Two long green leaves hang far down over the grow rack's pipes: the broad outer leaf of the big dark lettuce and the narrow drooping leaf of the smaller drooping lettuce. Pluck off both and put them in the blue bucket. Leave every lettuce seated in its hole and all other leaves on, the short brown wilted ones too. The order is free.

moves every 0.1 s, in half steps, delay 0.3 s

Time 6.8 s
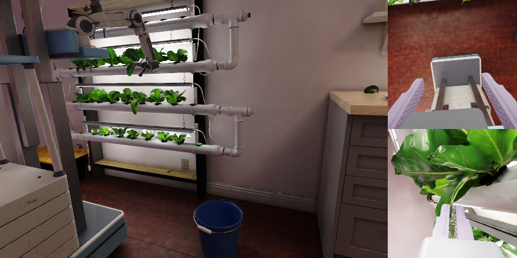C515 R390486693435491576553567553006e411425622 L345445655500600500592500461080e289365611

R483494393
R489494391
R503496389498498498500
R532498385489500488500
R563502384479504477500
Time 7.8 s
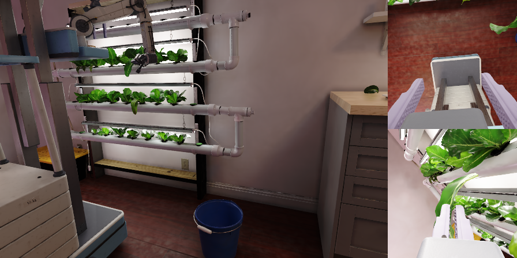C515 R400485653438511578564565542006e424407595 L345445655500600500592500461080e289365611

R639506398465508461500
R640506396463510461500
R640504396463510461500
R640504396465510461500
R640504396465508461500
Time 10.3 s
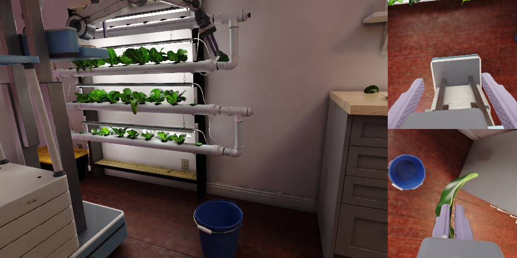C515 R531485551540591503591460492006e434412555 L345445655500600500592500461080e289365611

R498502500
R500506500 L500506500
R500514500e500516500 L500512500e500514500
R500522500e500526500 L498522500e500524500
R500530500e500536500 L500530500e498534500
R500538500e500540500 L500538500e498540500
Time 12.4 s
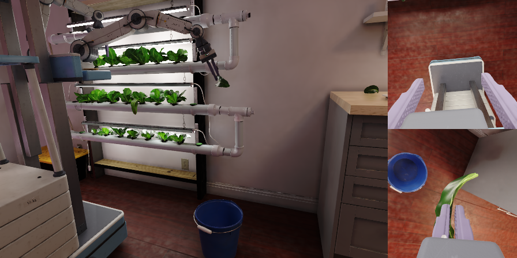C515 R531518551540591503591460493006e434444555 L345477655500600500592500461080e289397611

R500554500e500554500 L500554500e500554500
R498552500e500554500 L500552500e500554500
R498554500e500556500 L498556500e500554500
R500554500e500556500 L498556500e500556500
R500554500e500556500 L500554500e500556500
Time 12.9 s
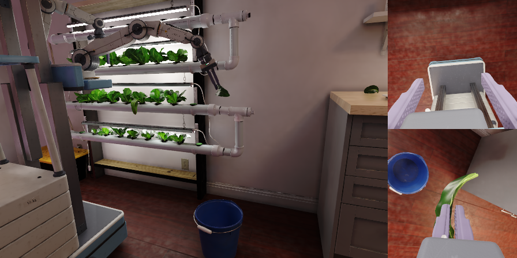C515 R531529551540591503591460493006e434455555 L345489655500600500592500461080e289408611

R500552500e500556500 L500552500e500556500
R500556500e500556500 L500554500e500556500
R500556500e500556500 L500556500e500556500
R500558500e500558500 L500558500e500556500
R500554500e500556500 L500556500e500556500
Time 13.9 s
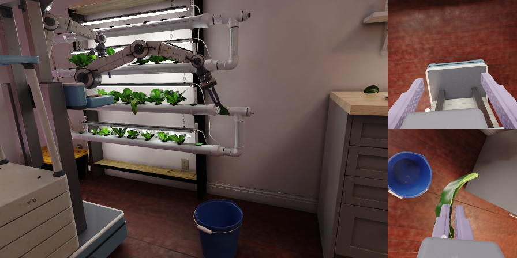C515 R531552551541591503591460493006e434478555 L345511655500600500592500461080e289431611

R500554500e500556500 L500554500e500556500
R500556500e500556500 L500556500e500556500
R500556500e500556500 L498556500e500554500
R500554500e500556500 L498556500e500554500
R498552500e500554500 L500552500e500554500
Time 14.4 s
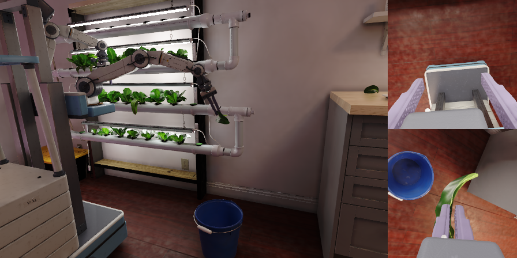C515 R531563551540591503591460493006e434490555 L345523655500600500592500461080e289442611

R500554500e500556500 L500554500e500554500
R500554500e500554500 L500552500e500554500
R500554500e500554500 L500554500e500554500
R500548500e500554500 L500550500e498554500
R500542500e498552500 L500544500e498554498
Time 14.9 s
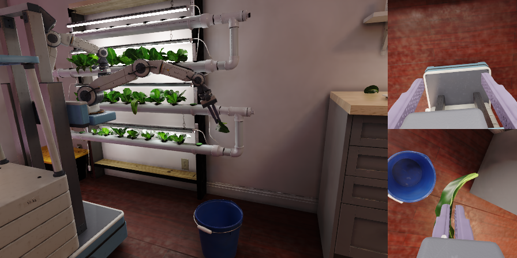C515 R531575551540591503591460493006e434501555 L345534655500600500592500461080e289454611

R500534500e498544500 L500534500e498548498
R500526500e498532500 L500526500e498534498
R500518500e500520500 L500516500e500520500
hold
hold
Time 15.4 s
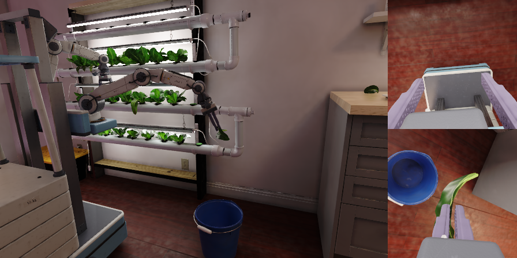C515 R531584551540591503591460493006e434511555 L345543655500600500592500461080e289464611

hold
hold
L500504500
R498508500e500508500 L500508500e500508500
R500514500e500516500 L500516500e500514500
R500524500e500526500 L500524500e500524500
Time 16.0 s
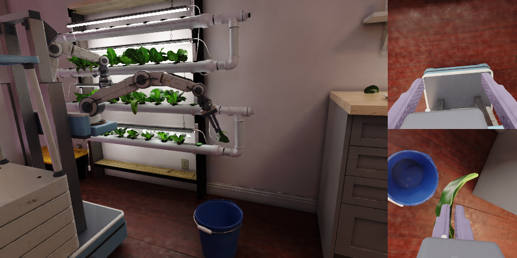C515 R531585551541591503591460493006e434512556 L345545655500600500592500461080e289465611

R500530500e500532500 L500530500e500532500
R500540500e500540500 L500540500e500540500
R500548500e500548500 L500548500e500548500
R500554500e500554500 L500556500e500552500
R500562500e502558500 L500562500e500556500
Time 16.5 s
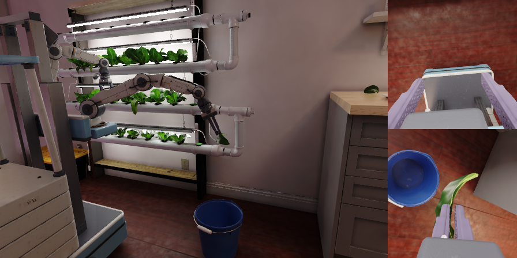C515 R531590551540591503591460493006e434517556 L345550655500600500592500461080e289470611

R500566500e502560500 L500566500e502556500
R500566500e502560500 L500564500e502556500
R498560500e500556500 L500560500e500556500
R498558500e500556500 L498558500e500556500
R500556500e500556500 L498556500e500556500
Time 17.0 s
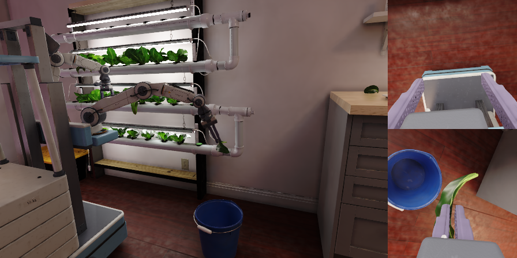C515 R531603551541591503591460493006e434528556 L345562655500600500592500461080e289481611

R500556500e500558500 L500556500e500556500
R500556500e500558500 L500556500e500556500
R500554500e500556500 L500554500e500556500
R500554500e500556500 L500556500e500556500
R500552500e500556500 L500554500e500556500
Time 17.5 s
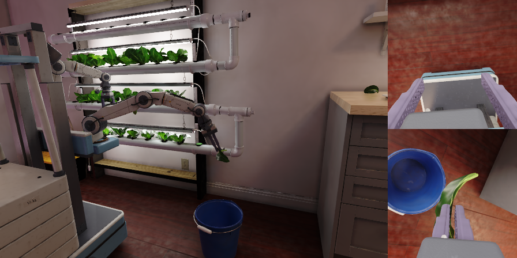C515 R531615551540591503591460493006e434540555 L345574655500600500592500461080e289492611

R500556500e500558500 L500556500e500556500
R500554500e500556500 L500556500e500556500
R500558500e500556500 L500558500e500556500
R500556500e500556500 L500556500e500556500
R500556500e500556500 L500554500e500556500
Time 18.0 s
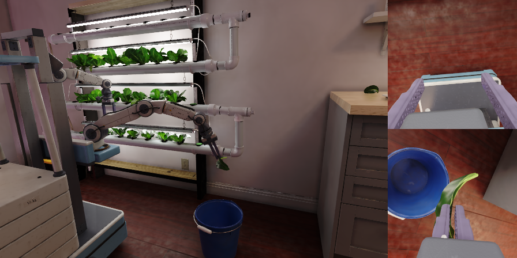C515 R531626551541591503591460493006e434551555 L345586655500600500592500461080e289504611

R500556500e500556500 L500556500e500556500
R498556500e500556500 L500556500e500556500
R498558500e500558500 L500558500e500556500
R500556500e500558500 L500556500e500556500
R500554500e500556500 L500554500e500556500
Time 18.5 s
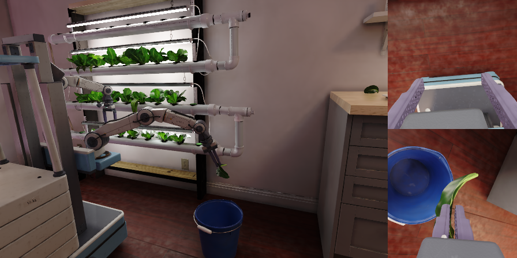C515 R531638551541591503591460493006e434563555 L345597655500600500592500461080e289516611

R500554500e500558500 L500556500e500556500
R500558500e500558500 L500558500e500556500
R500556500e500558500 L500556500e500556500
R500556500e500556500 L498556500e500556500
R500554500e500556500 L498554500e500556500
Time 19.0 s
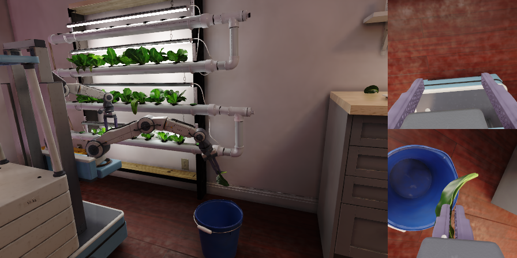C515 R531649551540591503591460493006e434575555 L345609655500600500592500461080e289527611

R500554500e500556500 L500556500e500556500
R500554500e500556500 L500554500e500556500
R500556500e500556500 L500556500e500556500
R500558500e500556500 L500556498e500556500
R500558500e500556500 L500556500e500556500
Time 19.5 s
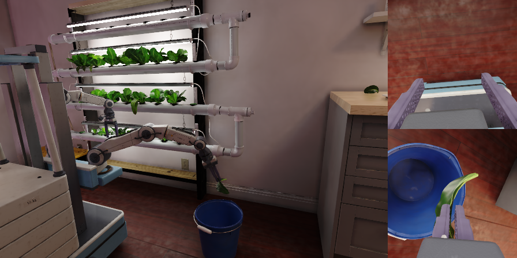C515 R531661551541591503591460493006e434586555 L345620655500600500592500461080e289539611

R500556500e500556500 L500554500e500556500
R500554500e500556500 L500554500e500556500
R500554500e500556500 L500554500e500556500
R500554500e500556500 L500556500e500556500
R500552500e500554500 L500552500e500556500
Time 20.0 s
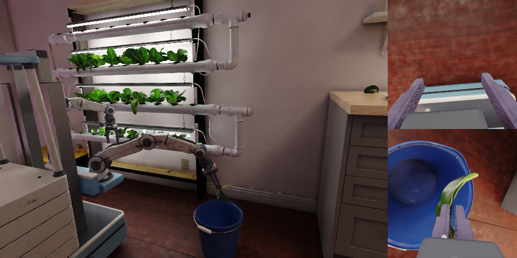C515 R531672551541591503591460493006e434598555 L345632655500600500592500461080e289550611

R500546500e498552500 L500548500e498554498
R500538500e498548500 L500540500e498550498
R500530500e498538500 L500530500e498540498
R500522500e500526500 L500522500e498526500
Le500514500
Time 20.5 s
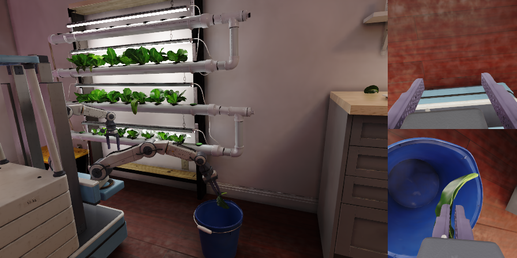C515 R531683551541591503591460493006e434609556 L345642655500600500592500461080e289561611

R500506500
hold
hold
R505550495501500496500
R509600491501500494500
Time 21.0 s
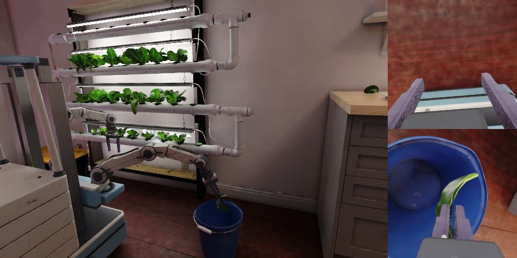C515 R531685551541591503591460493006e434612556 L345645655500600500592500461080e289565611

R510646489501500494500
R507654493
R503656496
R500656500
R500654500
R500650500
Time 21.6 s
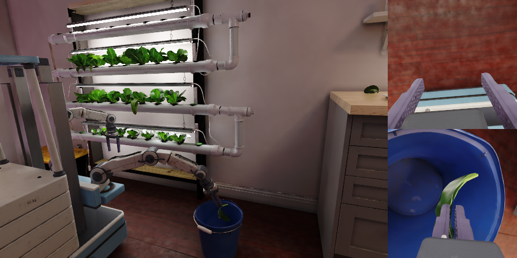C515 R532707550543590503590457493006e438624554 L345645655500600500592500461080e289565611

R500624500
R500598500
R500574500
R500564500
R500546500
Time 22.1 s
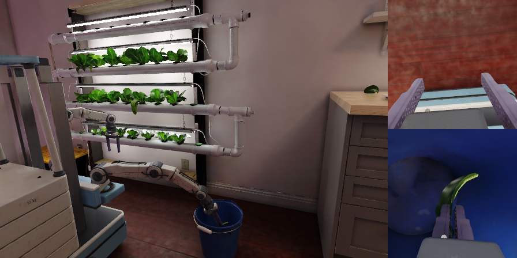C515 R532737550543590503590457493006e441646554 L345645655500600500592500461080e289565611

hold
hold
hold
hold
R500498500500500500528
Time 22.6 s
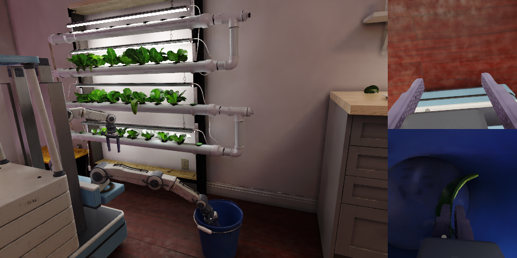C515 R532747550543590503590457492006e440656554 L345645655500600500592500461080e289565611

hold
hold
hold
R500492500
R500446500
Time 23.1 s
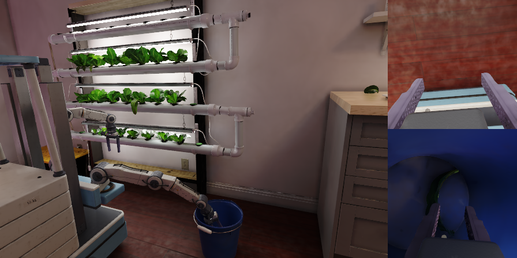C515 R532747550543590503590457492034e440656554 L345645655500600500592500461080e289565611

R500392500
R502348500
R500332502
R498330502
R498328502500498500500
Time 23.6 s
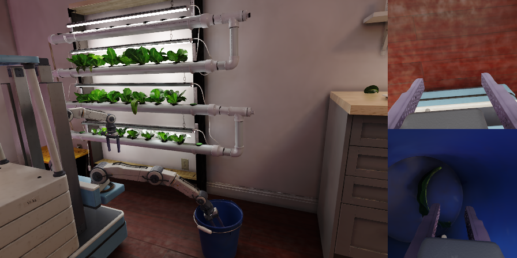C515 R533734550544590503590457492034e440642554 L345645655500600500592500461080e289565611

R493330505
R484332514502498500500
R465342534509496507500
R444354557516494514500
R422374580525490524500
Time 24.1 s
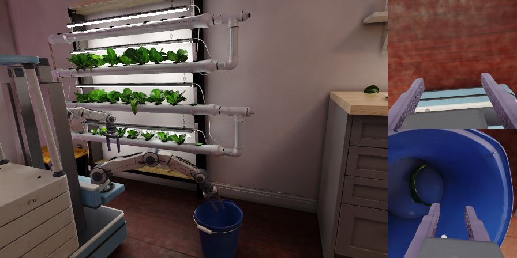C515 R532699550544590504590456493034e435616555 L345645655500600500592500461080e289565611

R406388596530488528500
R394400606532486529500
R390406610532486529500
R388408612532486529500
R388408612534486531500
